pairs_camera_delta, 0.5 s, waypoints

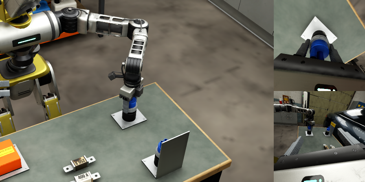R -444 -9 1548, 96 -4 27, 27 28 -92, 110. L -28 59 1869, -7 75 66, 49 -55 68, 58. Base. Camera 1349, 8 -75 -66

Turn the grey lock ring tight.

R: position x=+0 y=+0 z=+0 | L: position x=+1 y=-1 z=+1 rotation rx=-1.6 ry=+11.1 rz=+10.3 grip=-10 | base forward=+0 left=+0 turn_left=+0.0
